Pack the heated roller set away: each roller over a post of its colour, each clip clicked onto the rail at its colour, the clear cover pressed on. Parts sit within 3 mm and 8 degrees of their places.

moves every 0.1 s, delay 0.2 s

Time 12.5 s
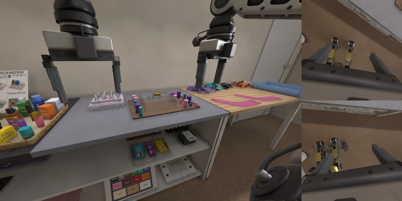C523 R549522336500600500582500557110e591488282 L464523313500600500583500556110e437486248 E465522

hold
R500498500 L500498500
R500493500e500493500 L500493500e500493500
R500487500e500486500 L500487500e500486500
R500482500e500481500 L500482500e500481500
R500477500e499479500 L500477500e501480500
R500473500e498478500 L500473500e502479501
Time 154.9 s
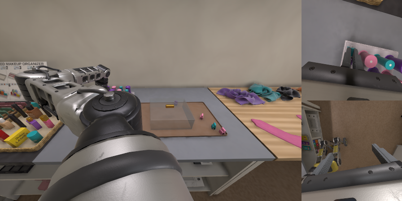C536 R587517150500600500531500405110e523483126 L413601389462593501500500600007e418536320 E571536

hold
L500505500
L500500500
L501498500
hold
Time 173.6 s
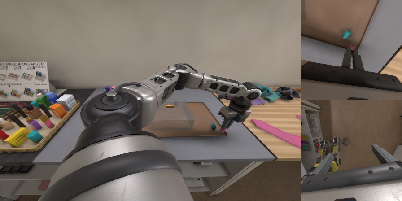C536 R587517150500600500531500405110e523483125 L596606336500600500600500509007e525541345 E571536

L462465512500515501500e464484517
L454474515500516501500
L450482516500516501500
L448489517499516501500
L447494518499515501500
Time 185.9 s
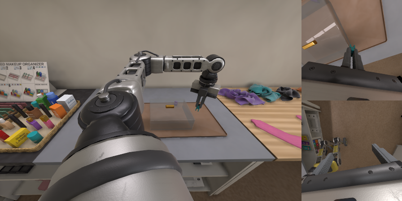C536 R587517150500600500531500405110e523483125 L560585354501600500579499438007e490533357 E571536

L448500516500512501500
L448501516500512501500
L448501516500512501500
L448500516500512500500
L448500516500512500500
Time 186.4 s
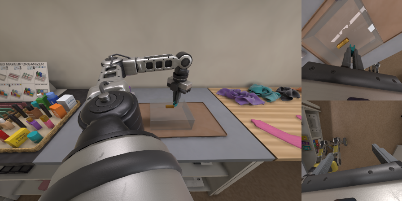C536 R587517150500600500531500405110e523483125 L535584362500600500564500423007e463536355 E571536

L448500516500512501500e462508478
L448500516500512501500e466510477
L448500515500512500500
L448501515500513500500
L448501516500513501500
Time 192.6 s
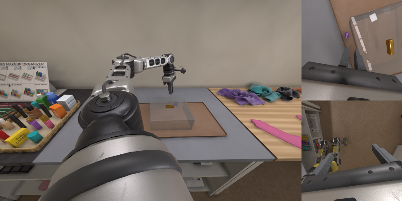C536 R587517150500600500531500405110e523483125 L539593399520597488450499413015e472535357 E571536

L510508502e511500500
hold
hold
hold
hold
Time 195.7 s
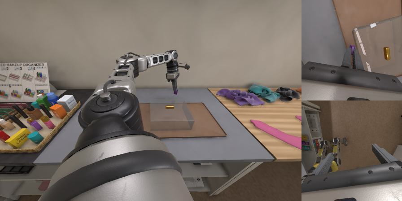C536 R587518150500600500531500405110e523483125 L543587399523597489454500411007e476535357 E571536

Re500503502 L447492492500492500500e455517486
L445497492499492500500e458519483
L446500492499492500500
L445503492499492501500
L445503492499492501500
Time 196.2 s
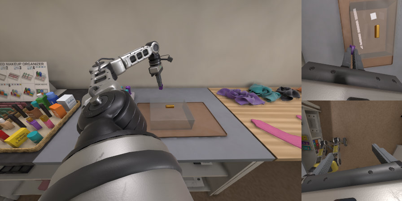C536 R587517150500600500531500405110e523483125 L513576396525596493470500405007e453539351 E571536

L445503493500492500500e469514475
L446504493500492500500e470509473
L446506492499492500500e471501472
L446507492499492500500e474501472
L449510493500492500500e479505474
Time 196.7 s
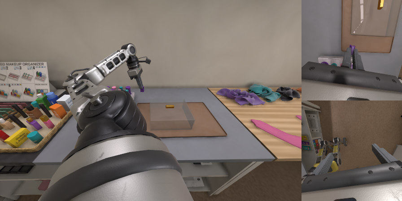C536 R587517150500600500531500405110e523483125 L484578392526596496485500401007e434546337 E571536

L454513494500492501500e483506476
L466514496500494501500e489507482
L478512497500496500500e493505488
L490507499
L497503500
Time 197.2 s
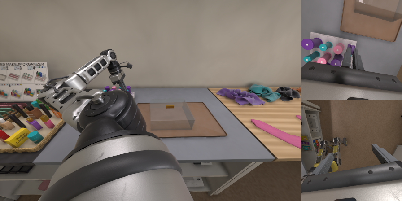C536 R587517150500600500531500405110e523483125 L460585389526596499499500400007e423549324 E571536

L500501500500500501500
hold
L501502500
L500512500
L500523500
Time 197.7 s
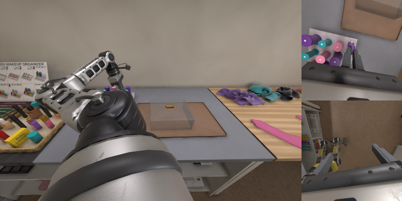C536 R587517150500600500531500405110e523483125 L458586389526597500500500400007e422549323 E571536

L500525500
L500521500
L500516500
L500513500
L500512500
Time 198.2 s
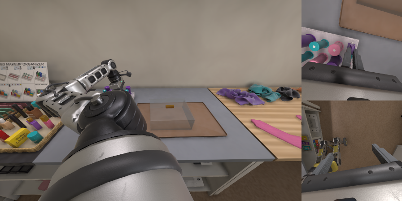C536 R587517150500600500531500405110e523483125 L458597389526597500500500400007e422552321 E571536

L500513500
L500514500
L501513500
L501511500e502507500
L501512500
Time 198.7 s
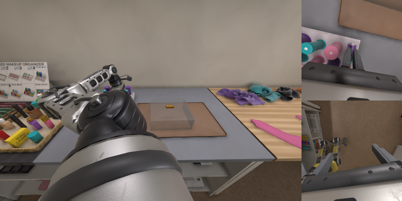C536 R587517150500600500531500405110e523483126 L458602389526597500500500400007e422554321 E571536

hold
hold
L500505500
L500500500
L500499500
hold
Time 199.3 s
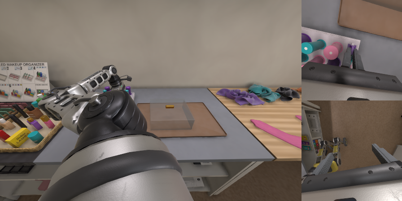C536 R587517150500600500531500405110e523483126 L458602389526597500500500400007e422555321 E571536

hold
L500498500500500500511
hold
hold
L500500500
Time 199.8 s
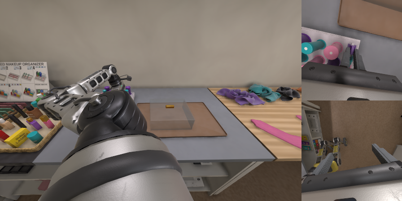C536 R587517150500600500531500405110e523483125 L458602389526596500500500400018e422555320 E571536

hold
hold
L500490500
L502478500500500501511
L512471497500500502500
L524471493500500504500
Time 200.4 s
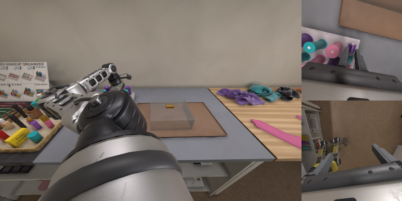C536 R587517150500600500531500405110e523483125 L458600389526597500500500400018e422554321 E571536

L535478490500500505500
L543486488500500505500e509496515
L546493487500500504500
L547498487499500504500
L548500486499500504500
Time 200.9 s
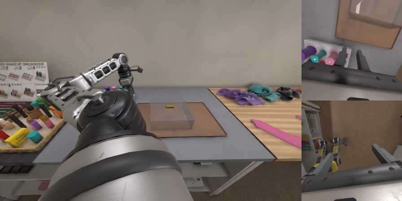C536 R587517150500600500531500405110e523483125 L475587384518598501500501400029e424549325 E571536

L548500486500500505500
L547500487500500504500e523493525
L547501487499500504500e527494526
L548501487500500504500
L548502487500500504500
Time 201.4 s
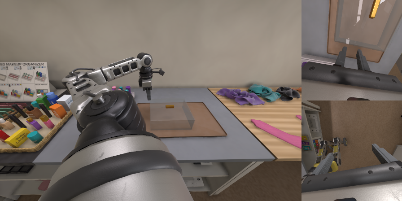C536 R587517150500600500531500405110e523483125 L498587377510599500500500400029e434545338 E571536

L545503487500500504500
L541502488500500504500
L532503491500500503500
L522503494500500502500
L510502497
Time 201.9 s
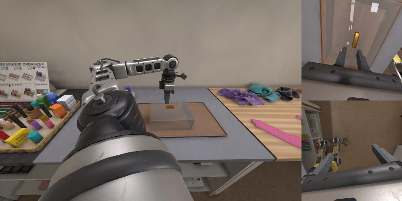C536 R587517150500600500531500405110e523483125 L523588370502600500500500400029e453539351 E571536

hold
L500500500
hold
L500501500
L500509501
L500517501
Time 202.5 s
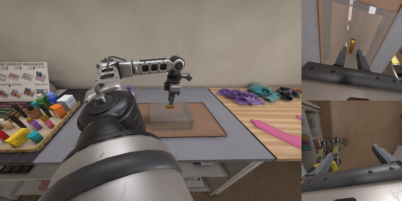C536 R587517150500600500531500405110e523483125 L529589368500600500500500400029e458537353 E571536

L500520500
L500518500
L500512500
L500508500
L500504500
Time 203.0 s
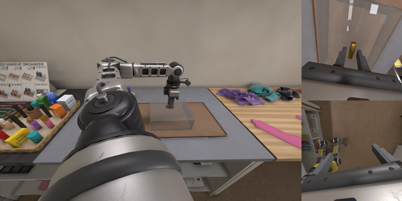C536 R587517150500600500531500405110e523483125 L529597368500600500500500400029e459537353 E571536

hold
hold
L500500500500500500471
hold
hold
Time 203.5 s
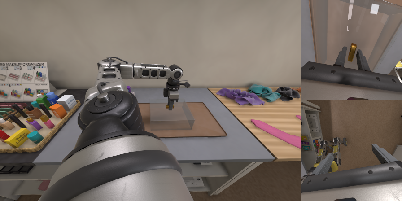C536 R587517150500600500531500405110e523483125 L529599368500600500500500400028e459537353 E571536

hold
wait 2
L500488500
L499475501
L494462503
L486454505
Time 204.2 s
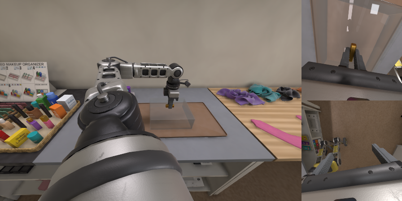C536 R587517150500600500531500405110e523483125 L529596368500600500500500400014e458537353 E571536

L475455510e485506493
L465461515e482511491
L458471518e478510489
L453479519e476504487
L450486521e472497484
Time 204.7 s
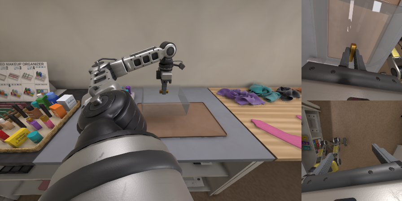C536 R587517150500600500531500405110e523483125 L516574374500600500500500400014e452540351 E571536

L449491521e471489482
L448495522e473485482
Re501500500 L449497522e476482481
L449498521e480479482
L448498521e483477482
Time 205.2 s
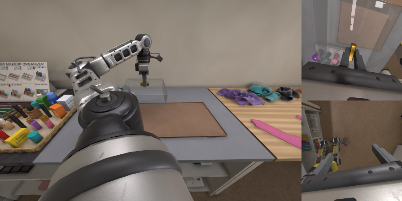C536 R587517150500600500531500405110e523483125 L492569384500600500500500400014e438537342 E571536

L448499522e488483486
L449499522
L449500522
L449501521
L451501520
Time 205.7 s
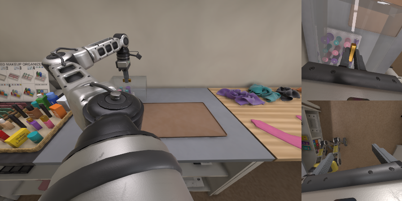C536 R587517150500600500531500405110e523483125 L464569396500600500500500400014e430528334 E571536

L456502518
L466503514
L477502510
L489501505
L497500501
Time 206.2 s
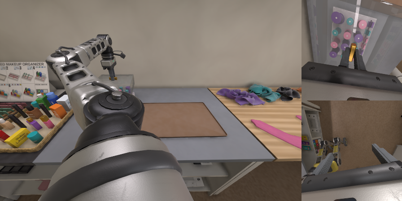C536 R587517150500600500531500405110e523483125 L440570407501600500500500400014e432527336 E571536

hold
hold
L501510500
L501522500
L501528500
L500528499
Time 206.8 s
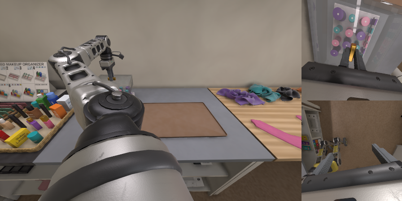C536 R587517150500600500531500405110e523483125 L437573408500600500500500400014e433528337 E571536

L500524499
L500518499
L501512500
L501507500
L500504500
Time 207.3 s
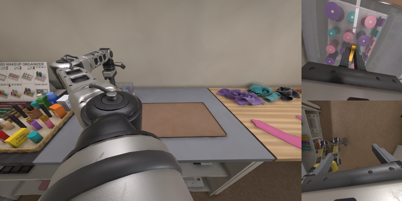C536 R587517150500600500531500405110e523483125 L437587408500600500500500400014e431533336 E571536

L500505499
L500509500
L500512500
L500513500
L501512500499501500500
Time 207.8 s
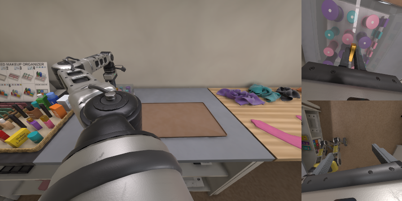C536 R587517150500600500531500405110e523483125 L437591409500600500500500400014e431535337 E571536

hold
hold
L500504500
L500498500
L501496500
hold
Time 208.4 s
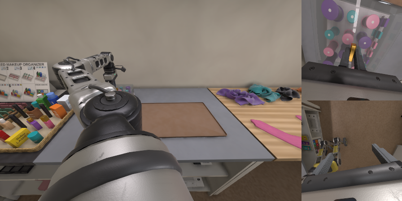C536 R587517150500600500531500405110e523483125 L437591408500600500500500400014e432535336 E571536

hold
hold
L501497500500500500516
hold
hold
hold
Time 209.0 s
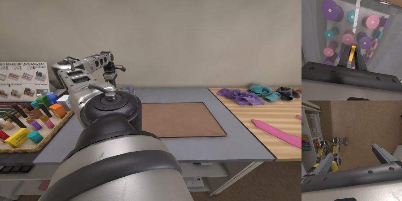C536 R587517150500600500531500405110e523483125 L437591408500600500500500400030e431534336 E571536

hold
hold
L500491499
L500480499500500500540
L501469496500500500540
L503464491500500500539
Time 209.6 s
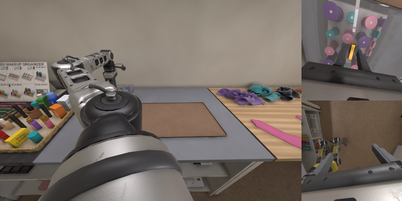C536 R587517150500600500531500405110e523483125 L437587408500600500500500400030e431534336 E571536

L507466481
L511472471
L513480465
L514488465
L511494471
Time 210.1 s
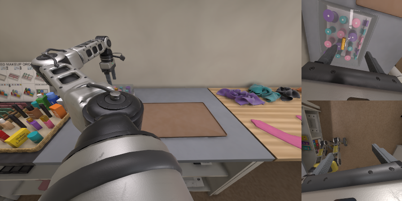C536 R587517150500600500531500405110e523483125 L441571398500600500500500400080e426528330 E571536

L508497480
L505499490
hold
hold
hold
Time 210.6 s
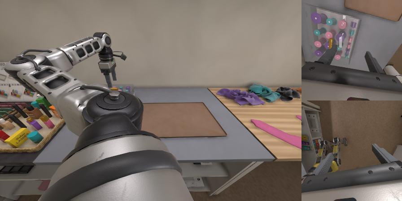C536 R587517150500600500531500405110e523483125 L445568387500600500500500400080e420527321 E571536

hold
hold
hold
hold
hold
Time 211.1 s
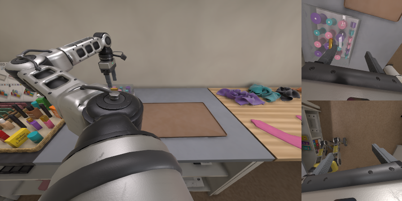C536 R587517150500600500531500405110e523483125 L445568387500600500500500400080e420528321 E571536

hold
hold
hold
hold
hold
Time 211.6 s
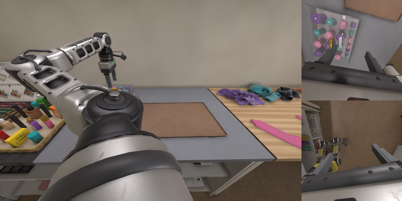C536 R587517150500600500531500405110e523483125 L445568387500600500500500400080e420528321 E571536

done
